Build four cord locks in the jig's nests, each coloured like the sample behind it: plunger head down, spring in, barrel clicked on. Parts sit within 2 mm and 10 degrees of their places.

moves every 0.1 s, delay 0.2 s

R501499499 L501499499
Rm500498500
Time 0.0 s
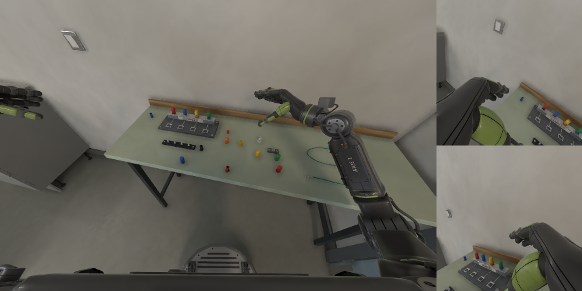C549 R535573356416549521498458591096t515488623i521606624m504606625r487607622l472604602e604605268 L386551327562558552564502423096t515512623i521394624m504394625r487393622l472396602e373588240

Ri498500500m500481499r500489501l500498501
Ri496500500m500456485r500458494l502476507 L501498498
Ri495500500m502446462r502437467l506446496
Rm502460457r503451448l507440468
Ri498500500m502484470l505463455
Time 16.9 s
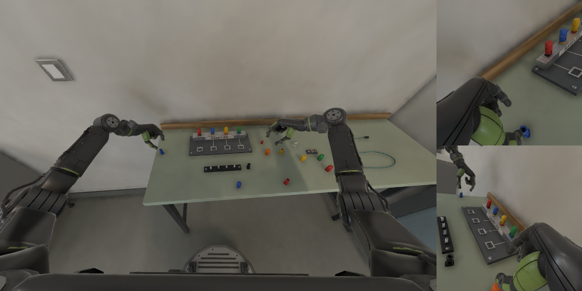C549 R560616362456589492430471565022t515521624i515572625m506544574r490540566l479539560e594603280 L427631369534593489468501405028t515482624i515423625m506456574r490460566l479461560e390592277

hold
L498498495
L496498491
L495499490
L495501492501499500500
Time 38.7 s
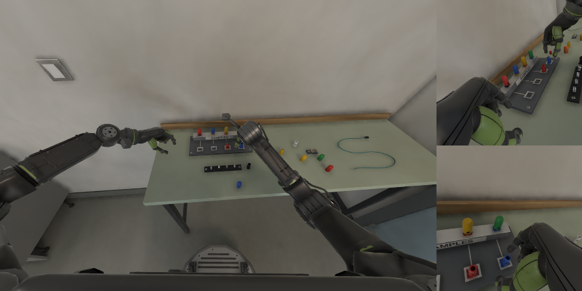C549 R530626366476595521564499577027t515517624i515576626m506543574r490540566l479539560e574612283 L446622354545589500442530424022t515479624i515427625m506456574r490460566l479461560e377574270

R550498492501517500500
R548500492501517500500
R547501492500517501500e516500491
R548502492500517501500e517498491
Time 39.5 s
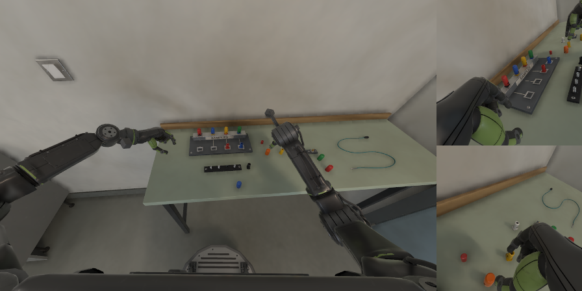C549 R572627361487594533593500537027t515517624i515576626m506543574r490540566l479539560e588614272 L445622354545589500442530424022t515479624i515427625m506456574r490460566l479461560e377574270

R507510501
R500507501
hold
R500499499
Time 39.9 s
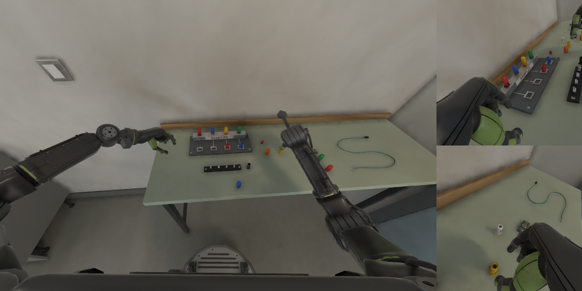C549 R580631360490594533596500528027t515517624i515576626m506543574r490540566l479539560e588614271 L445622354545589500442530424022t515479624i515427625m506456574r490460566l479461560e377574270

hold
R501499499500499500500
R501499500500497500500
R501499500500494500500
R502498501500489500500
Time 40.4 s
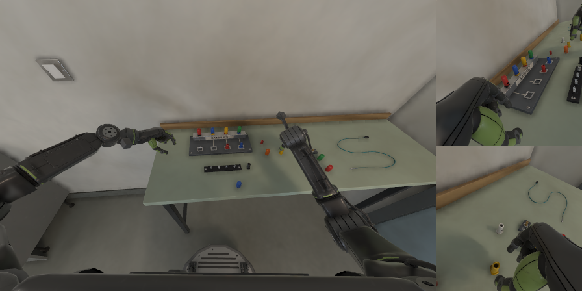C549 R580631361490594533596500529027t515517624i515576626m506543574r490540566l479539560e589614271 L445622354545589500442530424022t515479624i515427625m506456574r490460566l479461560e377574270

R502498501500484500500
R502499502501482500500e519493491
R503499502501482500500
R503499501500482500500
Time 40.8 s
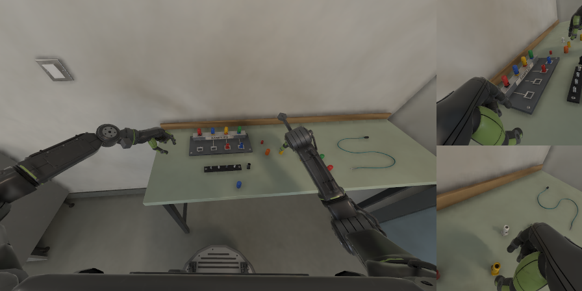C549 R580631361484594531588500547027t515517624i515576626m506543574r490540566l479539560e595612267 L445622354545589500442530424022t515479624i515427625m506456574r490460566l479461560e377574270

R502499501500482501500
R502499501500482501500
R502499501500482500500
R502499501500482500500
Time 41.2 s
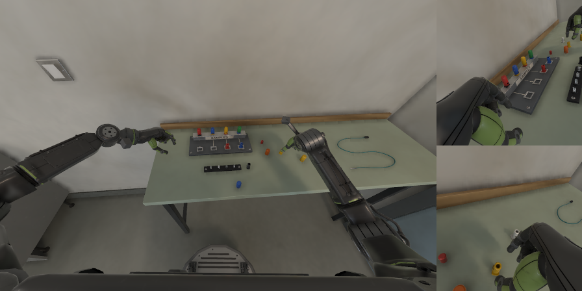C549 R580631362476594525572500569027t515517624i515576626m506543574r490540566l479539560e602609264 L445622354545589500442530424022t515479624i515427625m506456574r490460566l479461560e377574270

R502499502500482500500
R501499502500482500500
R501498501501482500500
R501499501501483501500
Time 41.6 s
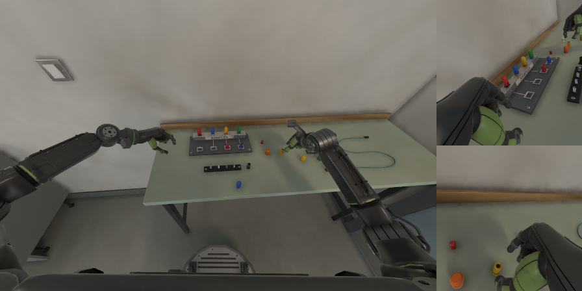C549 R580631363471594517551500586027t515517624i515576626m506543574r490540566l479539560e607605262 L445622354545589500442530424022t515479624i515427625m506456574r490460566l479461560e377574270

R501499501500483501500
R502499502500482500500
R501498502500482500500
R501499502500482500500
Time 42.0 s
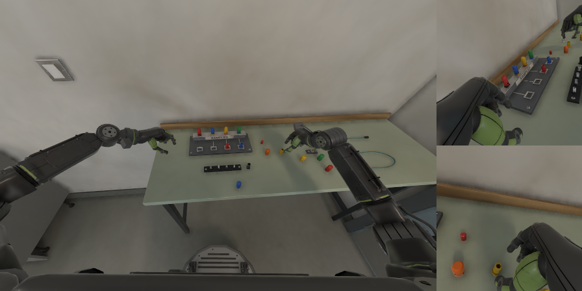C549 R581631364467594509526500596027t515517624i515576626m506543574r490540566l479539560e610601263 L445622354545589500442530424022t515479624i515427625m506456574r490460566l479461560e377574270

R501499502500482500500
R501499502501482500500
R500499501501482500500
R500499501500483500500
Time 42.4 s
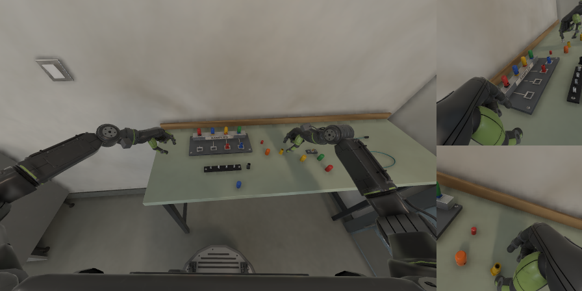C549 R581631365466594500499500600027t515517624i515576626m506543574r490540566l479539560e610598267 L445622354545589500442530424022t515479624i515427625m506456574r490460566l479461560e377574270

R500499501500485500500
R500499500500489500500
R500499500500494500500
hold
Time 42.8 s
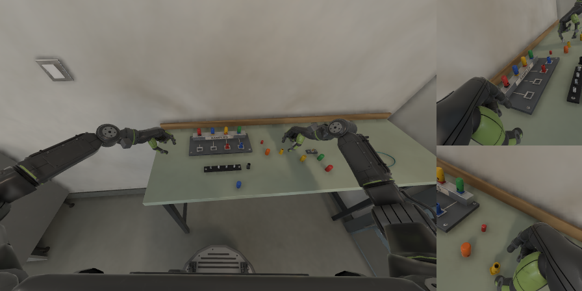C549 R581631365466594492476499597027t515517624i515576626m506543574r490540566l479539560e608597272 L445622354545589500442530424022t515479624i515427625m506456574r490460566l479461560e377574270

R500499499501499500500
hold
R500499499500500500500
Rt500505500i500494500
